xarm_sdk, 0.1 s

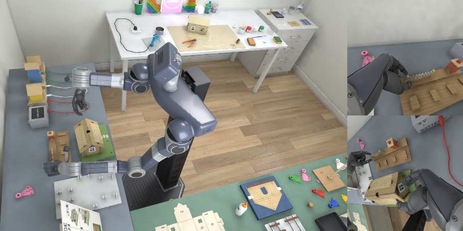R 375 -354 896, -14 94 -30, 59 -17 -79, 46, tips 15 17 124, 23 77 126, 7 78 125, -10 40 66, -21 39 60. L 612 -131 794, -10 -67 -74, -99 16 -2, 10, tips 15 -29 125, 15 -64 126, 6 -43 74, -10 -40 66, -22 -39 59. Base. Camera 587 752 2147, -43 -52 -74, -86 47 17
right.set_servo_cartesian([374.9, -354.4, 895.9, -110.9, -31.9, 19.8])
right.set_gripper_position(405)
right.move_thumb(15.0, 16.7, 124.4)
right.move_index(23.4, 77.4, 125.6)
right.move_middle(6.7, 77.5, 125.2)
right.move_ring(-10.1, 39.8, 65.5)
right.move_little(-21.1, 39.2, 59.7)
left.set_servo_cartesian([612.3, -130.6, 794.1, -178.7, -42.4, -100.2])
left.set_gripper_position(85)
left.move_thumb(15.1, -29.2, 124.7)
left.move_index(15.3, -64.5, 125.7)
left.move_middle(6.3, -43.3, 74.3)
left.move_ring(-10.0, -40.3, 65.7)
left.move_little(-21.8, -38.6, 59.2)
base.move(0.0, 0.0, 0.0)

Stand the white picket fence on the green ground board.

right.set_servo_cartesian([391.5, -347.1, 892.1, -118.9, -30.0, 24.9])
right.set_gripper_position(409)
right.move_thumb(15.1, 16.0, 124.4)
right.move_index(23.4, 77.6, 125.6)
right.move_middle(6.6, 77.7, 125.8)
right.move_ring(-10.2, 39.9, 65.0)
right.move_little(-20.7, 39.3, 59.7)
left.set_servo_cartesian([612.3, -130.4, 793.6, -178.7, -42.4, -100.1])
left.set_gripper_position(12)
left.move_thumb(15.0, -35.2, 124.7)
left.move_index(16.3, -58.4, 125.7)
left.move_middle(6.2, -43.4, 74.5)
left.move_ring(-10.0, -40.4, 65.9)
left.move_little(-21.5, -38.5, 59.2)
